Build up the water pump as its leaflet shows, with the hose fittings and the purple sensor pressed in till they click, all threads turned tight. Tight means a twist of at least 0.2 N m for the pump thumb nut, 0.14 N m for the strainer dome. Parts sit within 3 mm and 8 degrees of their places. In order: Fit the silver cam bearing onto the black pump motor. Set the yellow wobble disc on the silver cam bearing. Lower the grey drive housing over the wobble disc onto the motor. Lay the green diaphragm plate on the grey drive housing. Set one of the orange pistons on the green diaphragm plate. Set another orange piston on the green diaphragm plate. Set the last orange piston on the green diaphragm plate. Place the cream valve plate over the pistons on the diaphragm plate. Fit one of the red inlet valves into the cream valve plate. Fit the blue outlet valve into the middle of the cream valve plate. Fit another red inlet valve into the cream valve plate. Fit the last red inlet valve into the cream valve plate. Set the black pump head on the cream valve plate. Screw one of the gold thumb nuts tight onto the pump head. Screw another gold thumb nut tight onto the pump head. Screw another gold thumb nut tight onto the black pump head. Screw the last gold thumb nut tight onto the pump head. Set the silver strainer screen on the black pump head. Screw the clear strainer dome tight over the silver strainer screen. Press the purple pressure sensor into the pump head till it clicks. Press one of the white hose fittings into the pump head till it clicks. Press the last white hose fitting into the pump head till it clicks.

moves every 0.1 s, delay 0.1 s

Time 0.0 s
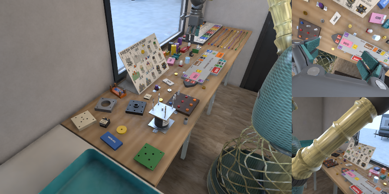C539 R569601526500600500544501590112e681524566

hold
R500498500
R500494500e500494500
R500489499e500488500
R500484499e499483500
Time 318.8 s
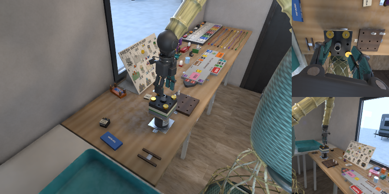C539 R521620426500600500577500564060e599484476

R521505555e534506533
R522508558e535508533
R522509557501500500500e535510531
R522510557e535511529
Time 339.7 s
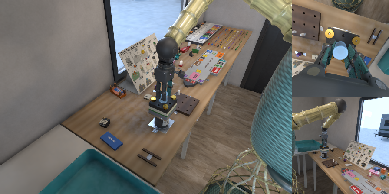C539 R519628421500600500434500425037e593515496

R500501500501552500500
R500501500500552500500e497481485
R500501500501551500500
R501501500501551500500e497480483
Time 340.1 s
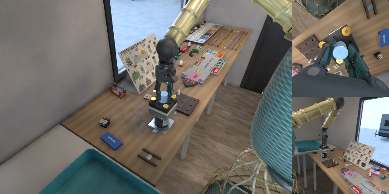C539 R519628421499600500400500504037e592505489

R501501501501551499500
R501501501500551499500e496479479
R501501501501551499500e495478477
R501501501501552499500
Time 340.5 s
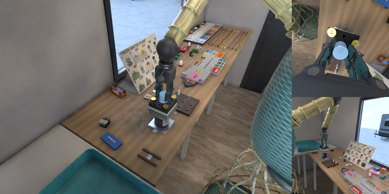C539 R519629421499600500425500567037e591498483

R501501501500552499500e494477472
R501501501500551499500e494479472
R501501501500551499500
R501501501500551499500e494479465
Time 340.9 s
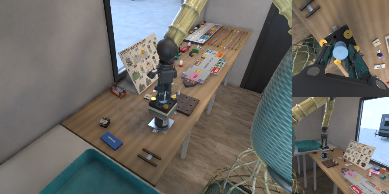C539 R519629421499600500495500600037e589488471

R501501501500551499500e494481465
R501501501500551499500e493482464
R501501501500552499500
R501501501500552499500e493485461
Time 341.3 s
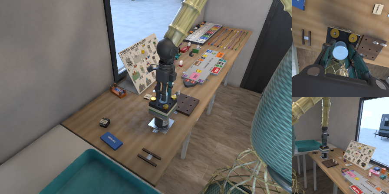C539 R519629421499600500567501574037e587478454

R501501501500551499500
R501501502500551499500e494489461
R501501502501551499500e494492462
R501501502501550499500
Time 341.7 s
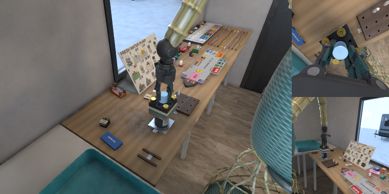C539 R519629420499600500600501495037e584471433

R501501502501534499500
R501501502501513499500
hold
hold
